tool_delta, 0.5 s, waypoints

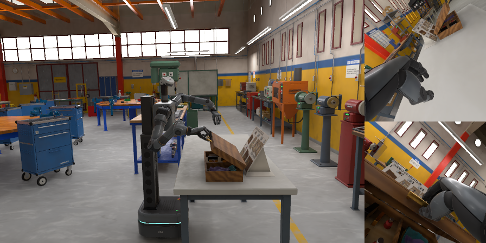R 174 403 1854, 68 73 -4, 73 -68 -4, 8, tips 17 34 124, 25 58 125, 6 58 125, -13 40 67. L 335 434 2697, 7 99 -16, -41 17 89, 34, tips 17 -22 124, 26 -72 124, 6 -72 124, -13 -40 67. Base. Camera 1429, 0 15 99, 100 3 0

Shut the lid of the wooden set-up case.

R501450513500500500497t501503499i500500500m500500500r500500500 L500500500500500500501t500500500i500500500r500500499 B500500500
